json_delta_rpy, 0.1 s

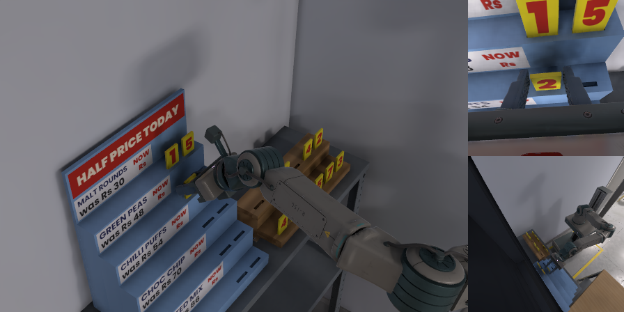R 715 354 242, 78 10 -62, 13 -99 -1, 43. Camera 1 970 1121, 52 -55 -65, -72 -69 0

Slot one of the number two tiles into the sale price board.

{"arm": {"grip": 0.45}}
